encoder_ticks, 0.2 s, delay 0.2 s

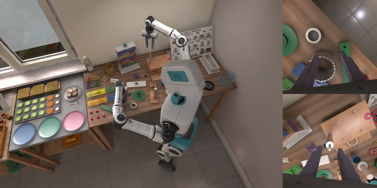R joints -39 141 33 49 -50 102 78, 508 -467 334, 0 0 -100, -99 -11 0, 41. L joints 106 16 -104 80 107 -84 66, 504 58 128, 0 0 -100, -10 100 0, 57. Torso joints 388. Base. Camera -25 606 1391, 29 -46 -84, -89 -46 -5
1607,3655,2428,2606,1478,3206,2941,41,3255,2231,864,2957,3265,1092,2804,57,388,0,0,2048

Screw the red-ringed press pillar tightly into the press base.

1722,3616,2468,2825,1468,3209,2827,41,3255,2231,864,2956,3265,1093,2803,57,388,0,0,2048
